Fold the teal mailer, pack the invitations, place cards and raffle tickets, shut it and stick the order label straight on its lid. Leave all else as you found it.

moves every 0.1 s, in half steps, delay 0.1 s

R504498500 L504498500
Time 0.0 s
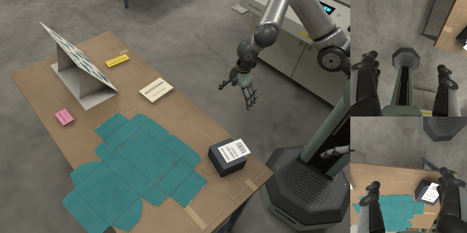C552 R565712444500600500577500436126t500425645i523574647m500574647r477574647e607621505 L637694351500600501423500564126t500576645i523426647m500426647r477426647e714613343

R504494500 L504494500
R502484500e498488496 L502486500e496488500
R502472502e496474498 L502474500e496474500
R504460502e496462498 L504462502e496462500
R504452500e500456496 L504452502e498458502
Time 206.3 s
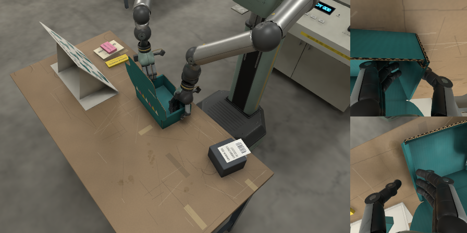C552 R468741502504599483536483408031t500475645i523525647m500524646r477524646e476644581 L506753452477594476557493418036t500525645i523469647m500471647r477477647e578642446

L504502494498500504500t500496500
L504502492498500504500t500496500
Rr500518505 L504502494498502502500t500496501i500501500
L504502494498502502500t500496501
L502502494498500504500t500496500
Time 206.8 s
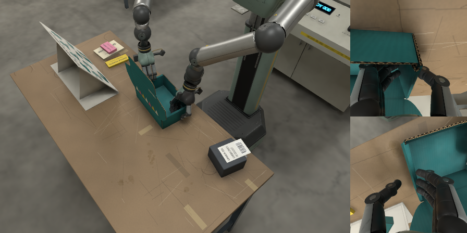C552 R468741502504599483536483408031t500475645i523525647m500524646r477524646e476644581 L507753451474593475556493418031t500519645i523468647m500471647r477475647e581642444

Lt500495500i500501500
Lt500494500
Lt500495500
Lt500495500
Lt500495500
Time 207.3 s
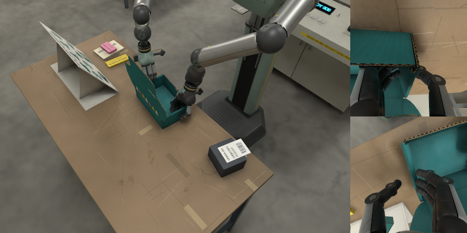C552 R468741502504599483536483408031t500475645i523525647m500524646r477524646e476644581 L508753451472592474557494418024t500513645i523468647m500471647r477474647e582642444

Rr500517506 Lt500499500
Lt500491496i500506499m500505499r500506498
Lt500483491i500511498m500510498r500511497
Lt500479488i500513497m500512497r500514496
L498500502500500500500r500511497
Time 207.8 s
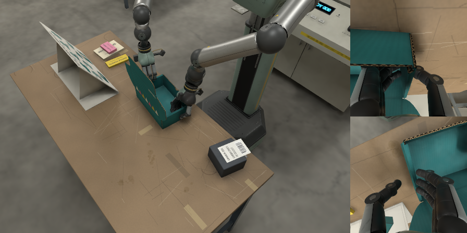C552 R468741501504599483536483408031t500475645i523525647m500524646r477523646e476644581 L508754450472592474557494418012t500506643i523475646m500477645r477479646e582642443

Rr500520506 Lt500483491i500507498m500507498r500510497
Lm500506499r500510497
Rr500521505
Rr500522505 Lm500506499r500510497
R500530506t500498500i500501500m500502500r500524505 Li500505499
R498514506t500494500i500505500m500505500r500528504 Lm500506498r500510497
R500492508t500491500i500508500m500508500r500532503
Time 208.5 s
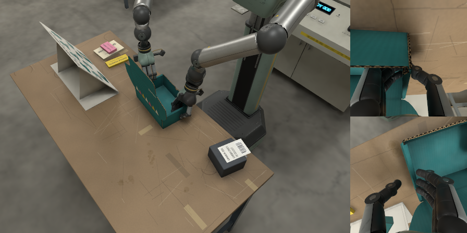C552 R468741502504599484536484408032t500474645i523525647m500524647r477524646e476643581 L508754450473592473557493418005t500503642i523480644m500481645r477482645e582642443

R508462507506498498500t500489500i500510500m500510500r500528499e500470494 Lt500484492m500507498
R520426503500498498500t500488500i500511500m500511500r500501497 L502496502i500506498r500511497
R535434480488498495500t500488500i500512500m500512500r500493498 Lm500508498
R543458449477496489500t500488500i500512500m500512500r500494498
R543486425469496484500t500490500i500510500m500510500r500500499 Li500508498m500510497r500512497
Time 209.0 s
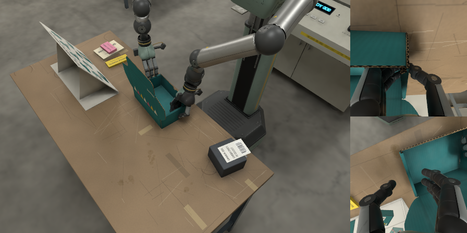C552 R471730501507598482537481409060t500461645i523538647m500538647r477549648e474637583 L507753450472592474557494418004t500502643i523479645m500480645r477482646e582642443

R541504413465496484500
R539510413465496484500r500501500
R539512413467496486500e511544483
R535518420473498490500e514538465
R532526426482498493500
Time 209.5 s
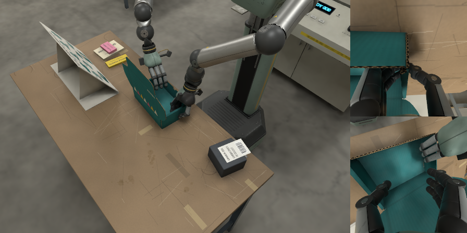C552 R482730477521587455535451421079t500451645i523548647m500548647r477548647e476647582 L507754450472593474557494418004t500503643i523480645m500481645r477482646e582642443

R528532432
R524536436
R522538439
R521534447
R512518471
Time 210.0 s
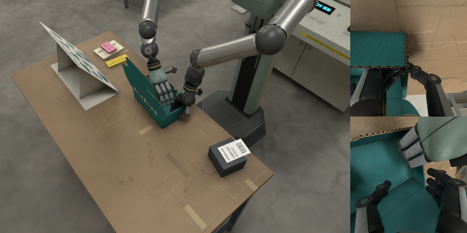C552 R489739458524582449534443425079t500451645i523548647m500548647r477548647e483655566 L507754450472592474557494418004t500503643i523480645m500481645r477482646e582642443

R506504494 Lt500485492i500509497m500510496
hold
R500498504
R500504502
R496520502498496500500
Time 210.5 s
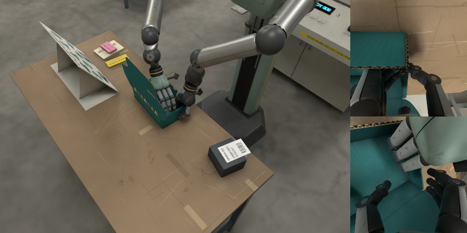C552 R490742455524582449534443425079t500451645i523548647m500548647r477548647e486656562 L507754450472592474557494418004t500503643i523480645m500481645r477482646e582642443

R492534504498494500500 Lt500486493
R490532507500496500500
R494520506500498500500
R497518510i500498500
R497520510m500497500
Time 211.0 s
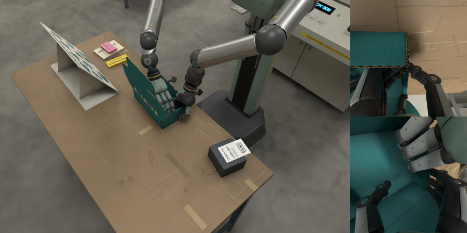C552 R488747455526582449537442427081t500451645i523550647m500550646r477548647e488660560 L507754450472592474557494418004t500503643i523480645m500481645r477482646e582642443

Ri500494501
Ri500492501m500492501
R500512504i500490501m500490501
Ri500489501m500489501 Lt500485492i500510496m500511496
R500514506i500488501m500488501 Lt500487494i500509497m500510497
R498516508i500487501m500487501 Lt500489495i500507497m500509497r500509497
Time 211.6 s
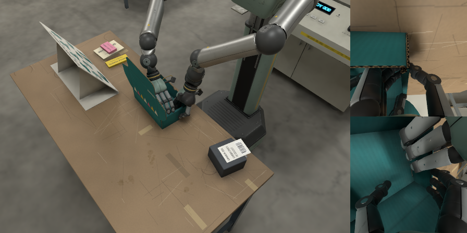C552 R488749456527580447537441428085t500451645i523554646m500554646r477548647e488661561 L507754450472592474557494418004t500503644i523480645m500481645r477482646e582642443

R496518508i500486501m500485501 Lt500491496i500506498m500507497r500508497
R497520510i500486501m500484501 Lt500491496r500507497
R495522512i500485501m500483501 Lt500492497i500505499m500506498r500507498
R495524514i500483501m500481501 Lr500506498
R493526514m500480501 Li500505498
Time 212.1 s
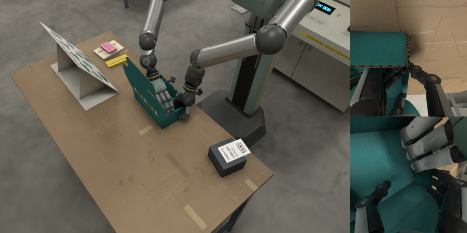C552 R488749456528580446537440429086t500451645i523553646m500555646r477548647e488661562 L507754450472592474557494418005t500504644i523480645m500481645r477482646e582642443

R493528516i500481501m500478500 Lt500493497i500505498m500506498
R491528517i500479501m500477500
R493528516i500477501m500475500
Ri500476501m500473499 Lr500506498
Ri500474501m500472499
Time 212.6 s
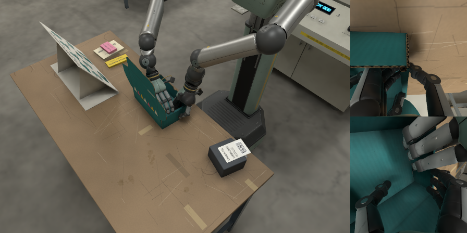C552 R487750456528579446537439430087t500451645i523555646m500556646r477548647e488662562 L507754450472592474557494418005t500504644i523480645m500481645r477482647e582642443

Ri500473500m500471499
Ri500472500m500469498
Ri500471499m500468498
Ri500470499m500467497
Ri500469499m500467497
Ri500469498m500466497
R493522514i500469498
R497512510i500468497m500466496
R498506508i500469497m500467496
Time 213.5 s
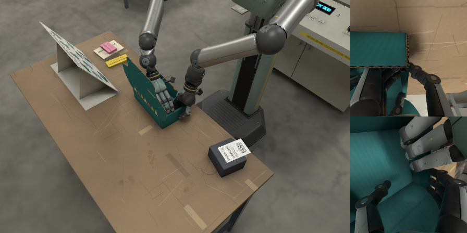C552 R488748455528579445536439430081t500451645i523549647m500549646r477548647e488662562 L507754450472592474557494418005t500504644i523480645m500481645r477482647e582642443

R502498504m500486499
R500474504m500517503
R497450510m500524503e488462503
R495424512i500501500m500519501e479448509
R497410516i500520502m500510500
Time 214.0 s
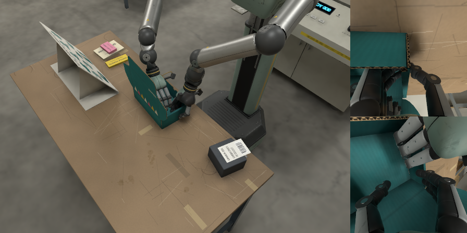C552 R487741456526582448536442427073t500450645i523522644m500541647r477548647e486657562 L507754450472593474557494418005t500504644i523480645m500481645r477482647e582642443

R513434543i500523502m500505500 L504498504
R535466574502496500500i500516501 L506498504
R546486593i500508500 L508498505
R546488595500496500500 L508498505
R538488598502496500500 L510500503
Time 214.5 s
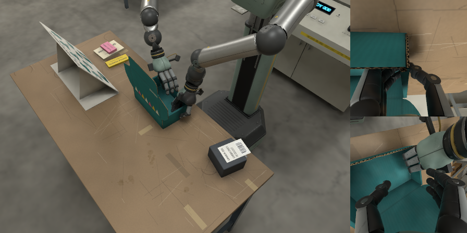C552 R494728472526582450538443427079t500451645i523547647m500548647r477548647e477650579 L508754451472592474557494418005t500504644i523480645m500481645r477482647e583642443

R526490599506496502500i500501500e482484573 L510500503
R494494593512498505500 L508498504
R461500585521500509500 L508498504
R436502572525500513500 L508498502
R424504565527502514500 L510500501
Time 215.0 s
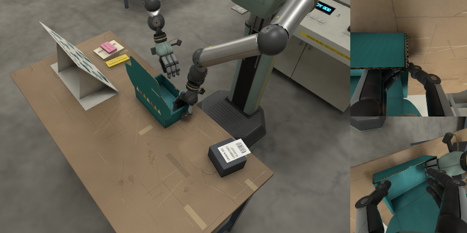C552 R492727497522589459542454422079t500451645i523547647m500548647r477548647e472645598 L510754451472592474557494418005t500504644i523479645m500481645r477482647e584642442

R418506563529504514500 L510500503
R422506561529502514500e501466480 L510498503r500504499
R420504563529502514500 L510498503
R423502559525504514500 L508498504
R450504539517502511500 L506500504
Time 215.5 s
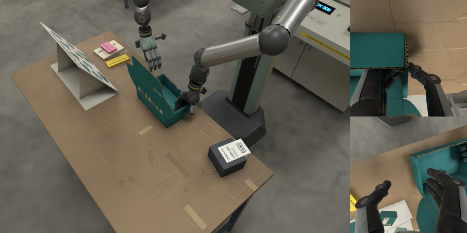C552 R470729515509598482544480412079t500451645i523548647m500548647r477548647e472637598 L512754452472592474557494418005t500504644i523479645m500481645r477482647e585641441

R481500515508500505500
hold
hold
hold
hold
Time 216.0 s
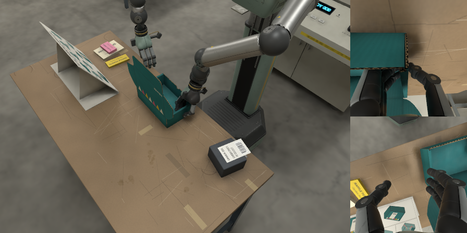C552 R465729518506599488544487411079t500451645i523548647m500548647r477548647e472635596 L513754452472592474557494418005t500504644i523479645m500481645r477482647e585641441

L504498502
L506496504
R504498500
hold
hold
hold
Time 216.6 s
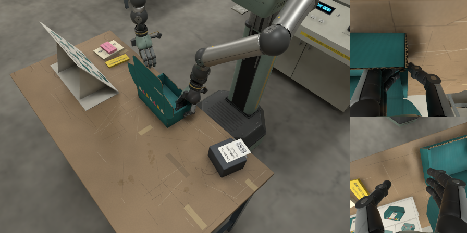C552 R465729518506599488544487411079t500451645i523548647m500548647r477548647e472635596 L513753452472592474557494418005t500504644i523479645m500481645r477482647e585641441

Lt500497498i500503499m500503499r500502499
Lt500499500i500501500m500501500r500501500
Lt500501500i500499500m500499500r500499500
Li500499500m500499500r500499500
Lt500501500i500499500m500499500r500498500
Li500499500m500499500
Lt500505500i500495500m500495500r500495500
Lt500514500i500490501m500490501r500492500
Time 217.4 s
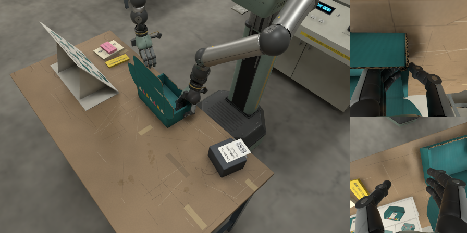C552 R465729518506599488544487411079t500451645i523548647m500548647r477548647e472635596 L513753452472592474557494418009t500506645i523477645m500479645r477480647e585641441

Lt500518500i500489501m500489501r500492500
Lt500515500i500493501m500493501r500496500
hold
Li500501500m500501500r500501500
Lr500502500
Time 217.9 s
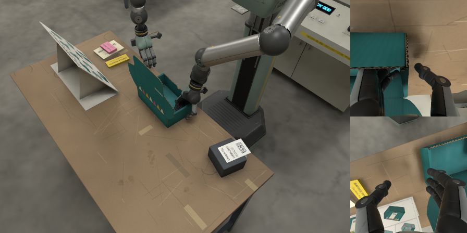C552 R465729518506599488544487411079t500451645i523548647m500548647r477548647e472635596 L513753452472592474557494418037t500523645i523467646m500468647r477472647e585641441

Li500502500m500502500r500503500
Li500503500m500503500
Li500503500m500503500
Li500503500m500503500
Li500503500m500503500r500501500
Li500503500m500503500
Li500503500m500503500
Li500503500
R504502498 L508478505i500503500
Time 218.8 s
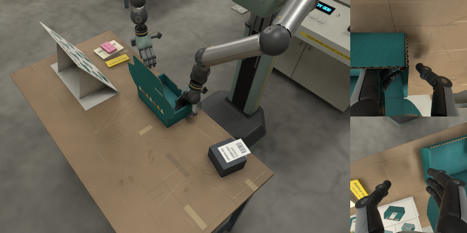C552 R465729518506599488544487411079t500451645i523548647m500548647r477548647e472635596 L513753452472592474557494418033t500525645i523473646m500475646r477476647e585641441

R503506490500502500500 L517444515e507464492
R503508484 L521426519504498500500e513448491
R505508482 L519426513508494496500e516454493
R505508482e504502474 L508440500516490493500e517470491
R503510484500502500500 L495466484525486490500e512488493
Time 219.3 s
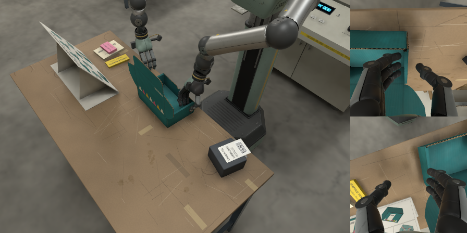C552 R466731515506599488544487411079t500451645i523548647m500548647r477548647e472638593 L517740455473593476558495419032t500525645i523476646m500476646r477476647e589632439

R501508480 L486482471531482488500e502500498
R505514482 L486494471531482488500
R503510482 L482492471531482488500
R505510484500502500500 L484492473531482488500
R503506488 L489492479524486493500
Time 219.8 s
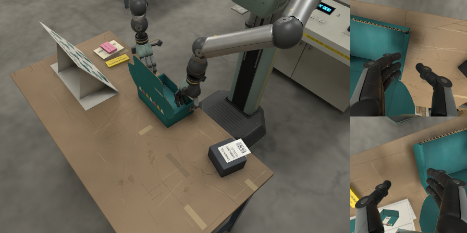C552 R466734510506599488543487411079t500451645i523548647m500548647r477548647e474638587 L514735450484599496569508428032t500525645i523476646m500476646r477476647e590632438

hold
hold
L502498502500500500500
hold
hold
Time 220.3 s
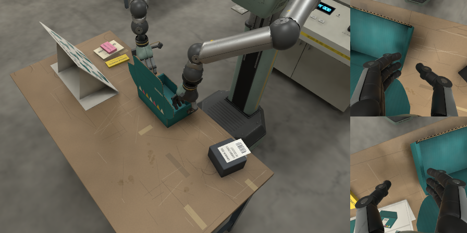C552 R466736508506599488542487410079t500451645i523548647m500548647r477548647e474639585 L512734447489599509575514435032t500525645i523476646m500476646r477476647e589633439

L502498502
R502502502 L502502502
R504518502 L502518500
R504532502 L504534498500502500500
R504534502 L504532500
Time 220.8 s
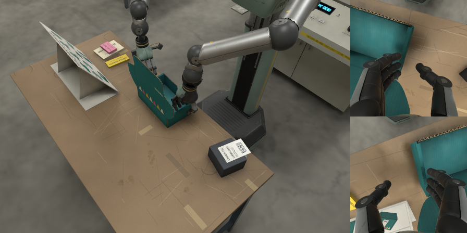C552 R466739508506599488542487410079t500451645i523548647m500548647r477548647e474640585 L512737446489599509575514435032t500525645i523476646m500476646r477476647e589634439

R502522502 L502522500
R502516504 L502516502
R502522504500502500500 L504520500
R502526502 L504526500
R502530502 L504530500m500499502
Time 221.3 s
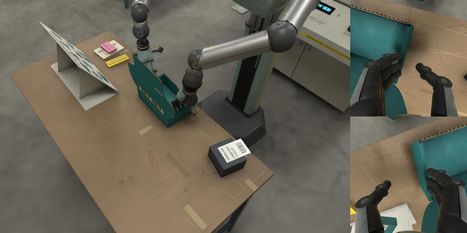C552 R466742508505599485541484410079t500451645i523548647m500548647r477549645e474643585 L512740446488599510574516435030t500525645i523476646m500477645r477478646e588637439

Rr500498502 Lr500497500
L506528498m500498504r500496501
Rr500497503 Lm500497504
R502526504 Lm500497505r500495502
R502524504 L506526498r500494502
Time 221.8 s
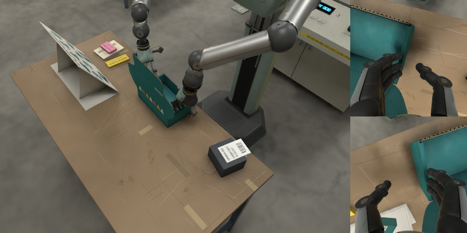C552 R466743508506598482541482411080t500451645i523548647m500548646r477549645e474644587 L511741447487599510574517435030t500525645i523476646m500477644r477479646e588638439

R502512502r500497503 L506514498m500496506
R504498502m500499500r500496503 L506500500r500494502
R508480505r500496503 L510482505m500496505r500495501
R517460513r500496502 L519464511m500496503r500500499e512470495
R525438520r500499500e495462510 L527440518m500498501r500502499e519458491
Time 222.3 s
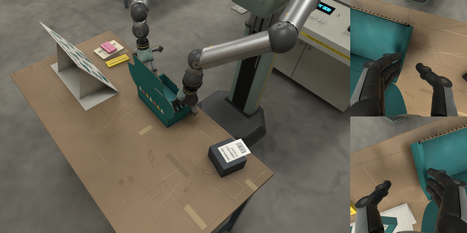C552 R467741508506599485541484410079t500451645i523548647m500548647r477548648e474643587 L512739446489599510574515435032t500525645i523476646m500475649r477473648e589637439

R530432528r500501499 L535432522m500502497r500503499
R521454521r500502498 L525454516
R509488509502500500500 Lm500502497
hold
hold
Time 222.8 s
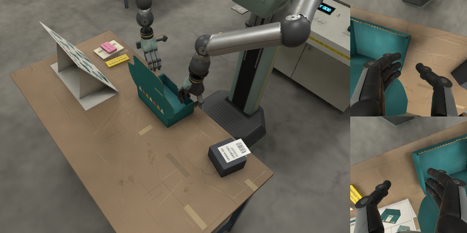C552 R472729513505599487541486410079t500451645i523548647m500548646r477547647e473636592 L518728450489599509574514435032t500525645i523476646m500476647r477476646e595629436

R502500500
hold
L506494504
R504496504 L504496504
hold
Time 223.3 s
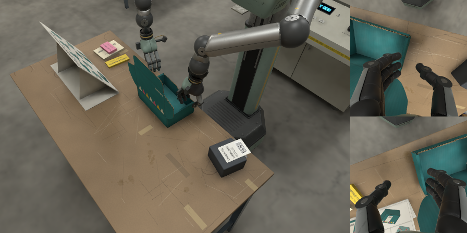C552 R471730512506599488541486410079t500451645i523548647m500548646r477548647e473636591 L518728450489599509574514435031t500525645i523476646m500476646r477476646e595629436

hold
hold
hold
R474498538t500496500i500503500m500504500r500504500 L530500498498502498500
R446498573t500493500i500507500m500507500r500507500 L556500495498504498500
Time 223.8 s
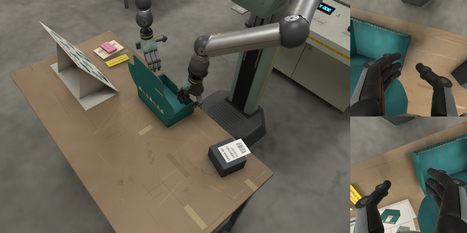C552 R471730513506599488541486410079t500451645i523548647m500548646r477548647e473636591 L518728450489599509574514434031t500525645i523476646m500476646r477476646e595629436

R433498588500502500500t500490500i500510500m500510500r500510500 L566498494498504498500
R435498586500506500500t500488500i500511500m500511500r500511500 L566498496498506496500
R431500584502514500500t500489500i500511500m500511500r500511500e501492554 L566502492496506496500
R429502581504522500500t500489500i500511500m500510500r500510500 L564502492496506496500
R427502577506534500500t500490500i500511499m500508500r500511499 L564500492498504496500
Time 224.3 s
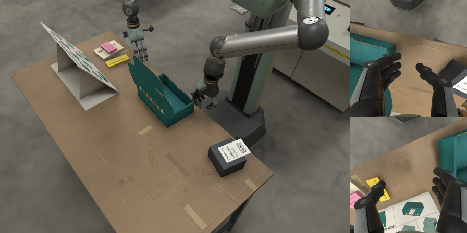C552 R452730536505599488534487407108t500437645i523563647m500563647r477563647e472635609 L535728447492600506571510430031t500525645i523476646m500476646r477476646e607628431

R428502573506544500500t500488499i500511499m500511499r500509500 L564500492498504496500e543492489
R426502571506552500500t500488497i500511497m500512497r500511497 L566502492498506496500e544490491
R428502569506554500500t500486494i500511495m500512495r500511495 L564500494498506498500
R428502567508556502500t500487493i500511493m500511493r500512493 L566502494498504496500
R426502565508558502500t500485491i500511492m500512492r500512492 L566500492498504496500
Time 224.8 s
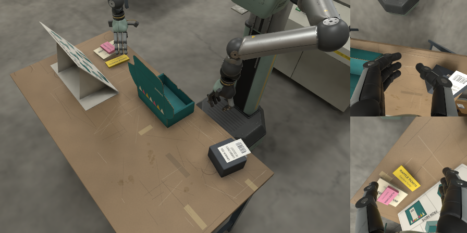C552 R431731556502600492490492401126t500420642i523580643m500580643r477580643e472636618 L553729445495600504568506427031t500525645i523476646m500476646r477476646e621627428

R430504562508558500500t500488491i500511492m500511492r500511492 L564500492498506496500
R428504565508558500500 L564502492498506496500
R430506562508556502500i500504497 L562502492498504498500
R434518560508554502500e498514436 L564500492496504498500
R453548543504538502500e498530428 L564500492496506496500
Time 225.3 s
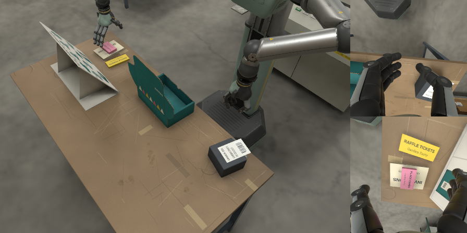C552 R411733574501600499439499421126t500407633i523592635m500592635r477592634e472639612 L570730442498600502565503424031t500525645i523476646m500476646r477476646e636628428

R470570526502522502500t500499500e505552426 L562500492
R489554513502510502500 L538502496500502498500
hold
L502498502
hold
